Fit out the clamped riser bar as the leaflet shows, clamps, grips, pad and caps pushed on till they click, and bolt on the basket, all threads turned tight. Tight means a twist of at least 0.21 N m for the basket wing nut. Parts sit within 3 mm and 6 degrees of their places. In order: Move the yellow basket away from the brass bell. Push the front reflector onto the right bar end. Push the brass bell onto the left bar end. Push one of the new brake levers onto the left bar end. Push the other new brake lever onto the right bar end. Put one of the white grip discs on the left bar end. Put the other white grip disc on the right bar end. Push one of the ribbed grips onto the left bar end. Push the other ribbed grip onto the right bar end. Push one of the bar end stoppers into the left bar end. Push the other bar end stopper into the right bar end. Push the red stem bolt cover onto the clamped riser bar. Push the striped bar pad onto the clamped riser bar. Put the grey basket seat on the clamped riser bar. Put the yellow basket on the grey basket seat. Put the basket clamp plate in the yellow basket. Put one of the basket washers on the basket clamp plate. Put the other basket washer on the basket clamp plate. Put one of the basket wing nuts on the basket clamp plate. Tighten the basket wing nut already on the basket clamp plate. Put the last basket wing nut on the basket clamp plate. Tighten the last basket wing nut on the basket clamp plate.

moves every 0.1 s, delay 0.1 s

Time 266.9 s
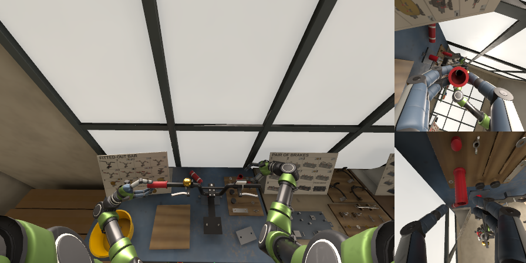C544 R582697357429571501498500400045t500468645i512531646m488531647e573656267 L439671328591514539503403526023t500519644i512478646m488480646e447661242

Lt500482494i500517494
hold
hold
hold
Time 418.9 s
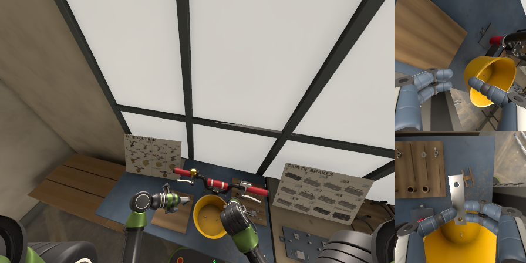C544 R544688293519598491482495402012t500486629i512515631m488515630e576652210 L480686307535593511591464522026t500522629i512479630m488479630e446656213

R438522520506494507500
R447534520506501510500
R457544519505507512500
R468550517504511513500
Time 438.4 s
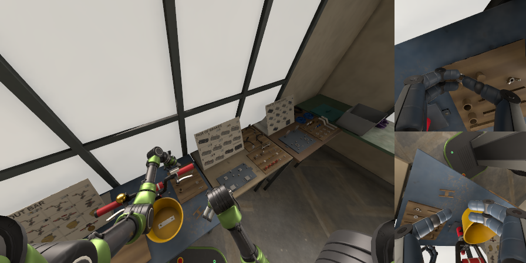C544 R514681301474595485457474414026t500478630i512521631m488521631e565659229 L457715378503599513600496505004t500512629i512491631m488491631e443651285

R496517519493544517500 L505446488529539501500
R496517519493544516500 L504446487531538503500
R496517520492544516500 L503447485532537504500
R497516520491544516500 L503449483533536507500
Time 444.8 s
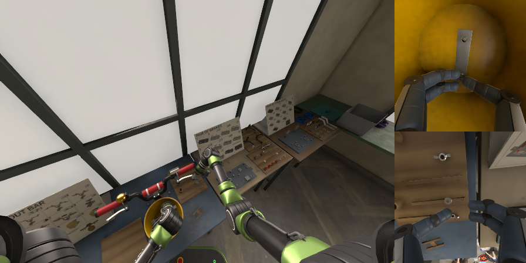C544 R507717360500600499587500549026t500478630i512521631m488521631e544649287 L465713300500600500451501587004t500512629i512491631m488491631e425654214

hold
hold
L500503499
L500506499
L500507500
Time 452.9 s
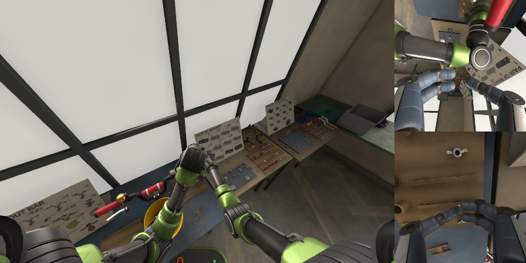C544 R500721356500600500587500549005t500487630i512509631m488509631e542650284 L515641350545584531447496585016t500517630i512484631m488484631e463656268

L546514545490501504500
L541524540488501505500
L537531535486501506500
R500499499 L531536531486500507500
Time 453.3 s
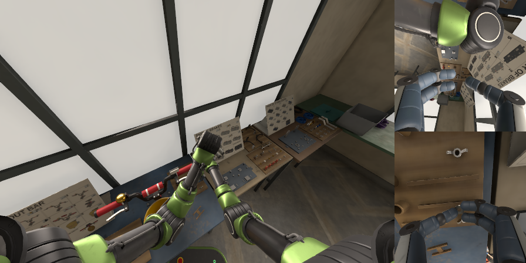C544 R500721356500600500587500549005t500487630i512509631m488509631e542650284 L529644364542588523448502586016t500517630i512484631m488484631e474648282

L526539527485500507500
L522541524486500507500
L518543521486500506500
L513543518486500506500
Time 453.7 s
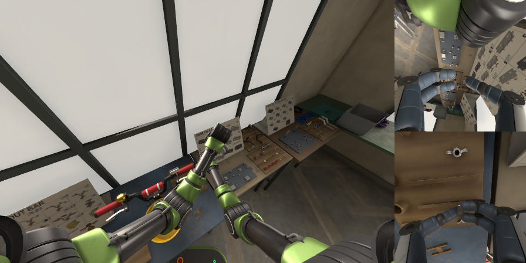C544 R500721356500600500587500549005t500487630i512509631m488509631e542650284 L538655374535593508448512585016t500517630i512484631m488484631e481639291

L509543515487500506500
L504540512488501506500
L501537510489501506500
L498533507491501505500
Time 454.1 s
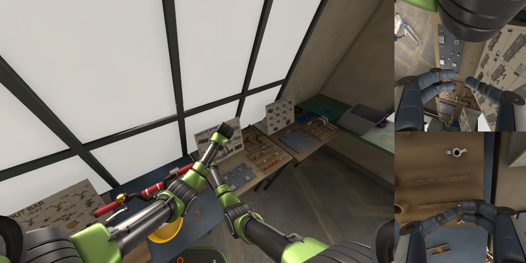C544 R500721356500600500587500549005t500487630i512509631m488509631e542650283 L541669379529596494448521583016t500517630i512484631m488484631e485631298

L496531505491501504500
L493530504492502503500
L492528503493502503500
L493520502495502502500
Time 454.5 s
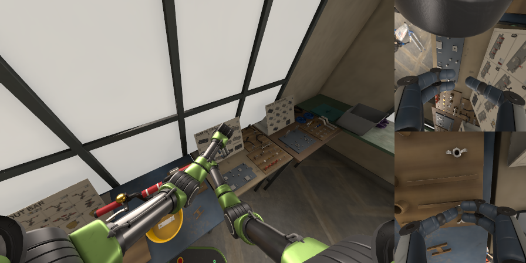C544 R500721356500600500587500549005t500487630i512509631m488509631e542650283 L541679381524596484448527581016t500517630i512484631m488484631e487624304

R500499498501498501500 L496512500
R502497491508489505500
R505495483516479509500
R506493475523470511500
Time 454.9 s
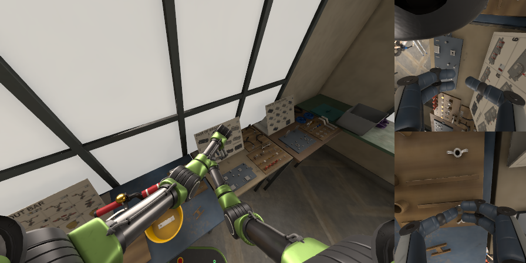C544 R500721356499600502586500551005t500487630i512509631m488509631e542650282 L539684381522595479448530580016t500517630i512484631m488484631e488621306

R506491473526467511500
R504492478520474508500
hold
R500497494505493502500
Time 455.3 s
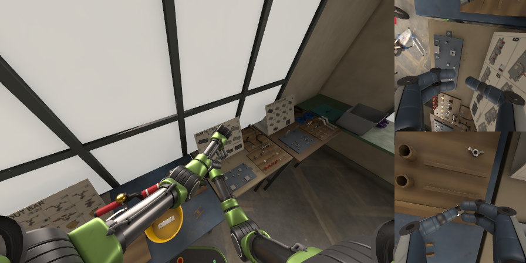C544 R502719349484596523567494574005t500487630i512509631m488509631e548657267 L539684382522595479448529580016t500517630i512484631m488484631e488621307

hold
hold
hold
hold
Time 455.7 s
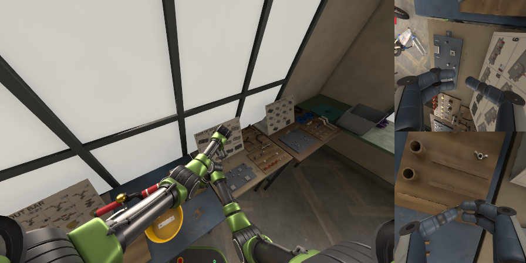C544 R502718348481595526562491578005t500487630i512509631m488509631e549658265 L539685382522595479448530580016t500517630i512484631m488484631e488621307

hold
R499500499 L499498498
L498498498
hold
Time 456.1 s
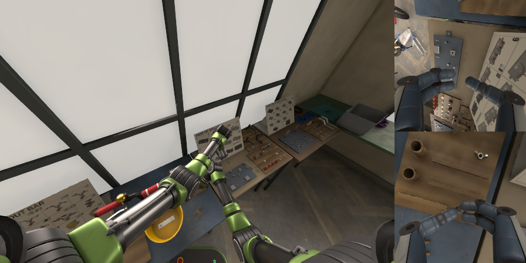C544 R502718348481595526562491578005t500487630i512509631m488509631e549658265 L539684382522595479448529580016t500517630i512484631m488484631e488621307

hold
L499499498
R499499499
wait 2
R500495490510489500500
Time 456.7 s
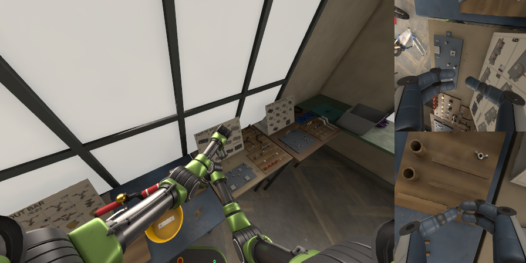C544 R502718348481595526562491578005t500487630i512509631m488509631e549658265 L539684381522595479448529580016t500517630i512484631m488484631e488621306

R500490481519478501500
R500485472526468500500
R499482469528463499500
R498480468529461496500
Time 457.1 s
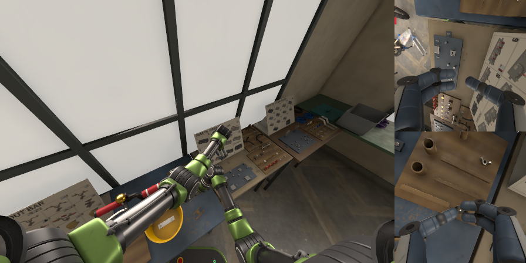C544 R502716344475590535549480585005t500487630i512509631m488509631e551659257 L539684381522595479448530580016t500517630i512484631m488484631e488621306

R497480468528460494500
R496480469527460492500
R495480469526460491500
R494480470526460489500
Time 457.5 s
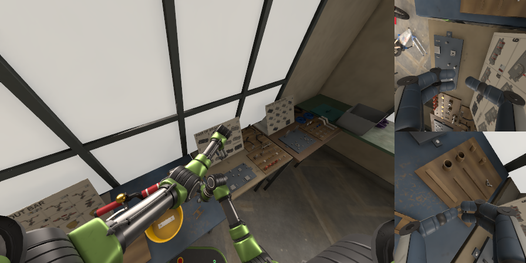C544 R501710336461579548511452587005t500487630i512509631m488509631e555661244 L539684381522595479448529580016t500517630i512484631m488484631e488621307

R494480470526460489500
R493480470525460488500
R493481471524459487500
R492481472523459486500
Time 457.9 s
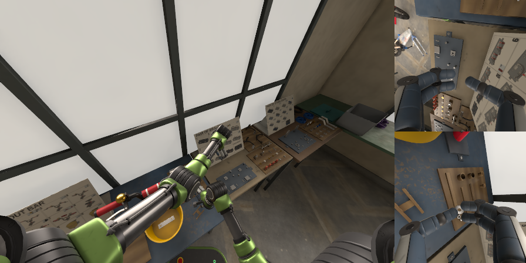C544 R499704327449570549471432567005t500487630i512509631m488509631e559660234 L539684381522595479448529580016t500517630i512484631m488484631e488621307

R491481472523459486500
R490482473523459485500
R490482474522459485500
R490483475522459485500
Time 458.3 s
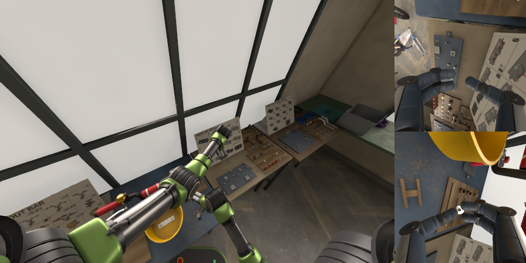C544 R496698319439567541439427529005t500487630i512509631m488509631e564659228 L539684381522595479448529580016t500517630i512484631m488484631e488621307

R489483476522459485500
R488484477522459484500
R487485477522460484500
R487486478522460484500
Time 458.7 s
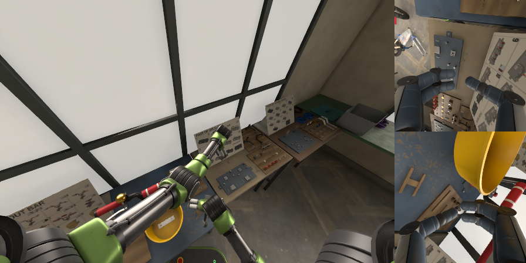C544 R493693311434569529425436483005t500487630i512509631m488509631e569658225 L539684382522595479448529580016t500517630i512484631m488484631e488621307

R486487479522460484500
R485488480522460483500
R483488481523460483500
R482489482523460483500
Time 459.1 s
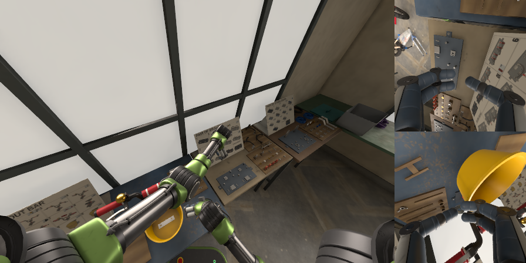C544 R489689305437575518433458439005t500487630i512509631m488509631e573658225 L539684382522595479448529580016t500517630i512484631m488484631e488621307

R481490484523460483500
R480491485523461482500
R478492486524461482500
R476495487524462481500
